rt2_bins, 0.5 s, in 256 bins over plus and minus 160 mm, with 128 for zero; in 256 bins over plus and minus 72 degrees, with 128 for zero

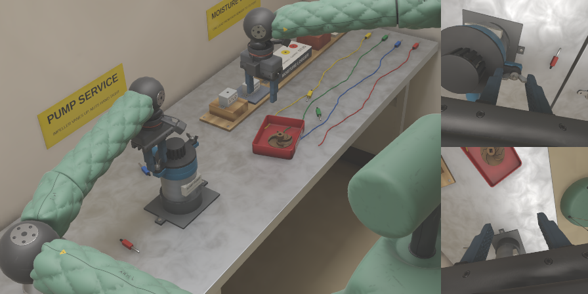R 799 -278 272, 0 0 -100, -98 -20 0, 70. L 818 68 200, 0 1 -100, -26 97 1, 37. Camera -331 654 1199, 66 -45 -60, -60 -79 -6

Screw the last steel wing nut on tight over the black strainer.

0 128 128 128 128 128 128 92 128 129 138 128 128 128 140
